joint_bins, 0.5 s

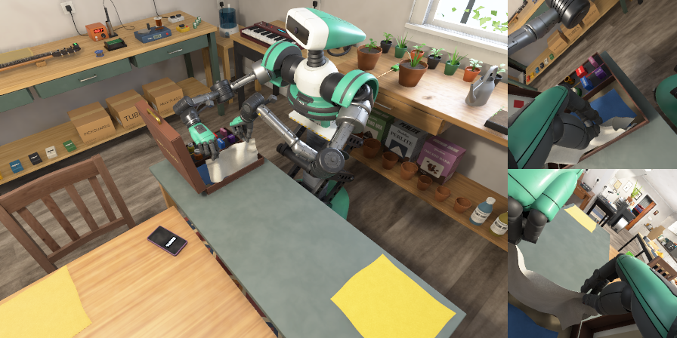R joints 74 28 -46 77 99 -80 -52, 570 -39 946, 0 25 -97, 0 97 25, 0, tips 16 39 125, 26 51 126, 6 52 127, -10 43 56, -22 42 51. L joints 74 22 -53 109 80 -93 -15, 410 -36 949, 0 13 -99, 2 99 13, 0, tips 14 -41 123, 23 -52 126, 6 -51 125, -10 -43 56, -22 -42 51. Torso joints 192. Base. Camera 996 783 1717, -44 -59 -68, -78 63 -4

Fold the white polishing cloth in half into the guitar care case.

122 109 123 121 128 150 126 0 128 128 128 128 128 128 128 128 128 128 128 128 128 128 128 118 156 136 144 136 120 118 0 128 128 128 128 128 128 128 128 128 128 128 128 128 128 128 129 128 128 128
